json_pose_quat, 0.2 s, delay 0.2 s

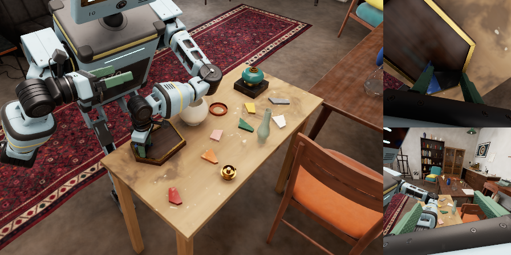R 470 -167 1260, 4 100 -7, 94 -2 34, 110. L 379 -79 824, -2 0 -100, 62 -78 -1, 56. Base. Camera 1126 -442 1725, -56 45 -70, 62 78 0
{"right": {"position": [0.470, -0.167, 1.260], "rotation": [0.381, -0.433, -0.589, -0.567], "gripper": 0.110}, "left": {"position": [0.379, -0.079, 0.824], "rotation": [0.002, -0.945, -0.328, 0.009], "gripper": 0.056}, "base": [0.000, 0.000, 0.000]}

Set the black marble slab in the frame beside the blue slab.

{"right": {"position": [0.469, -0.167, 1.260]}, "left": {"position": [0.377, -0.081, 0.824], "gripper": 0.071}}
